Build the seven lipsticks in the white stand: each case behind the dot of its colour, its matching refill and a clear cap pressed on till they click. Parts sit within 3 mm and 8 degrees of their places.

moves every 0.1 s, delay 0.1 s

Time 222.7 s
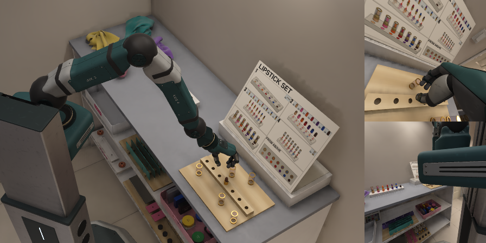C545 R543826518500600500600500497020t515530625i524564625m506565625e472696517

R507505478499503500500
R503506489
R500504495500501500500
R500502498
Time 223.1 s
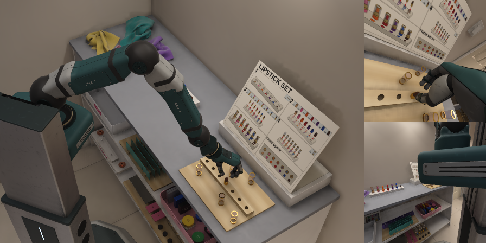C545 R546828510500600500600500493020t515530625i524564625m506565625e473699512

hold
R500500500
hold
hold
R500509500
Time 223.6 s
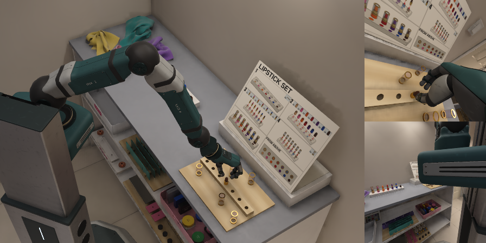C545 R545828510500600500600500492020t515530625i524564625m506565625e473699512

R500518500
R500522501
R500520501
R499514500
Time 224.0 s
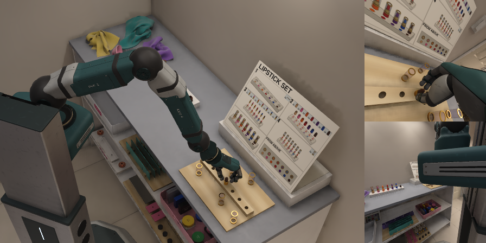C545 R546835510500600500600500493020t515530625i524564625m506565625e476704512

R499508500
R500503500
hold
hold
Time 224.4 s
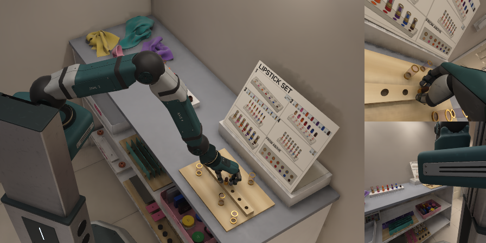C545 R545838510500600500600500493020t515530625i524564625m506565625e477707512

hold
Rt500506500i500495500m500495500
hold
Rt500506500i500494500m500495500
Rt499500500i500494500m500495500
Ri500494500m500501500
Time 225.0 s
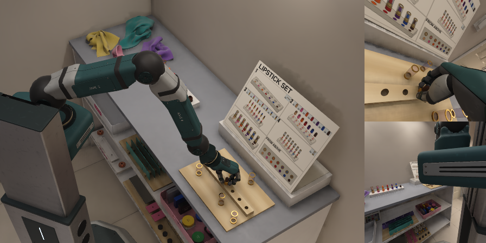C545 R545838510500600500600500493011t516534625i524559626m506560626e477707512

Rt500505498i500498499m500499499
Rt501513496i499498498m500497498
Rt502515496i499497498m500494498
R500497500i499495498
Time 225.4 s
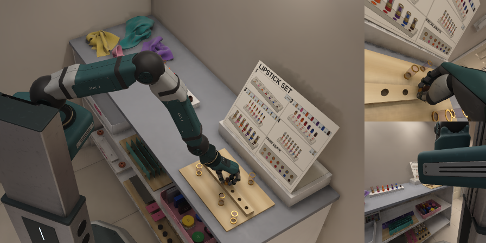C545 R545838510500600500600500493009t515535624i524557625m506560625e477707512

R500492500m500493497
R500485501t501511496
R499479504500499500500
R496480515500497500500
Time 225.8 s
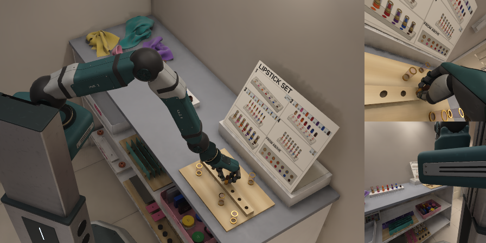C545 R545834511500600500600500493008t515536624i524557625m507560625e476704512

R491488530500494500500
R487495542500492500500
R485497549500490499500
R485497552500490499500
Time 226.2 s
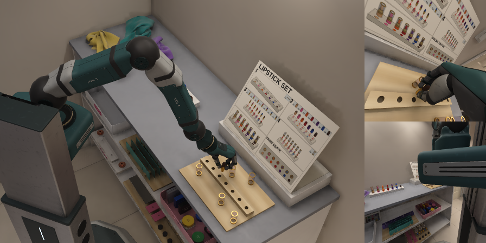C545 R541830524500600500600500502008t515536624i524557625m507560625e473699517

R484497553500490500500m499493497
R484497553500489500500t502513496i498494498
R484497553500489500500t502514496i498493498m499492497
R485497553501489500500t502515495
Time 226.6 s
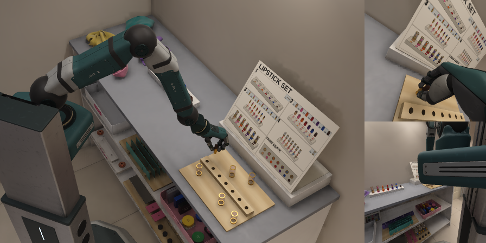C545 R535828545501600500598499518008t516536624i524557625m506560625e471696529

R484498554501489500500t502513496
R484498553501489500500t501512496i499494498m500493497
R484497553501489500500t501513496
R484497554501489500500t501512496
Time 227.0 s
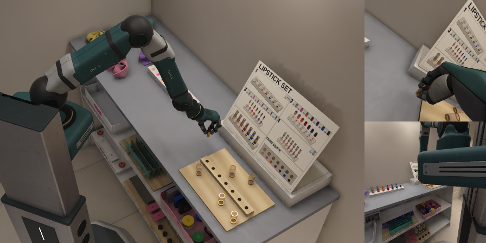C545 R529827566502600500594498533007t516536624i524557625m506560625e468695540

R483497554501489499500t501511497i498495498
R483497553501489499500
R483497553500490500500t501512496
R483497553500490500500t501512496i499495498m500494497
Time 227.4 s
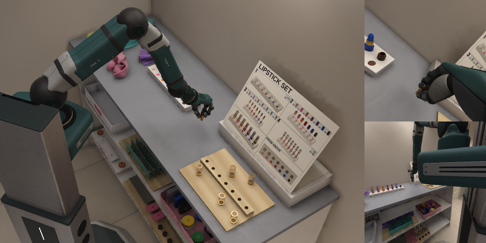C545 R523826588503600501588497547008t516535625i523557625m506560625e464696551

R484497553501490500500
R484497553501490500500
R483497553501490500500i499494498m500493497
R484498547501492499500
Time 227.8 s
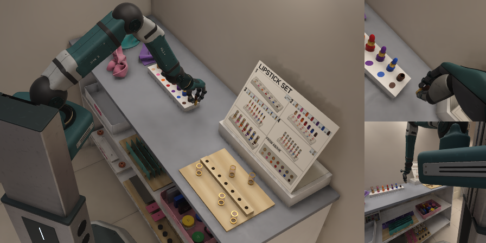C545 R517825610502600501580497559008t516536624i524557625m506560625e459697561

R487501537501494500500
R492503524500496500500t501514496
R496505512t501511496i499495498
R498505504
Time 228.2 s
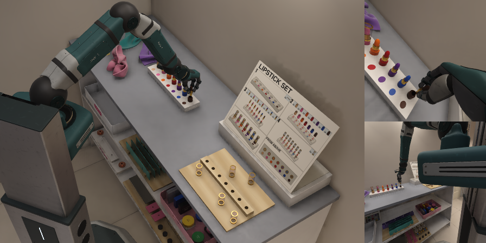C545 R513826623502600502575497566008t516536625i524557625m507560625e456701567

R500503501501500499500
Rt501511497
hold
hold
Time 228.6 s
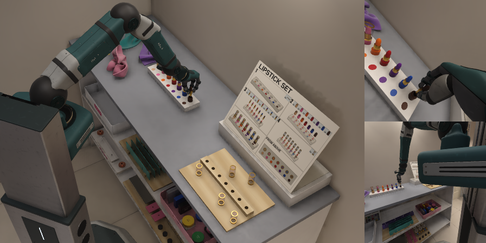C545 R513827624503600503575496566008t516535624i524557625m507560625e456702568

hold
R499502499
R499504499499499500500
R499506500
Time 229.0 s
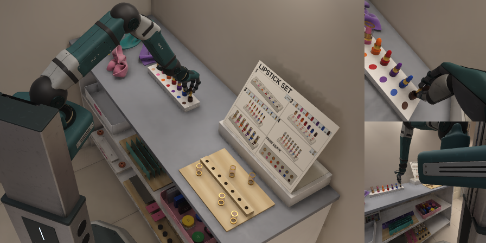C545 R513827623503600502575496566008t516535625i524557625m507560625e456702568

R499507500
R499506500
R500502500
hold
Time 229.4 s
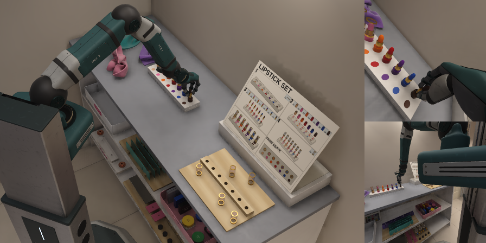C545 R512830623503600502574497567008t516535625i524557625m507560625e456704569

hold
R500504500t502517494i498493498m499491496
R500508500t502519494m499490496
R500510500t502519493i498492497
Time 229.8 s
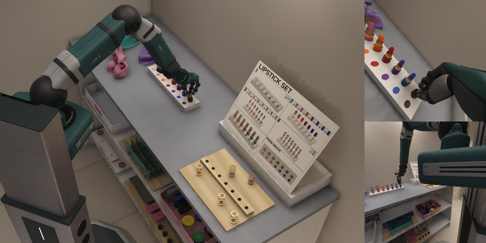C545 R513831623503600502574497567007t516536624i524557625m506560625e457704569

R500510500
R500509500t502517493
R499511499500500500500t502520492i498491496m499489495
Rt502523491i498490496m499488494
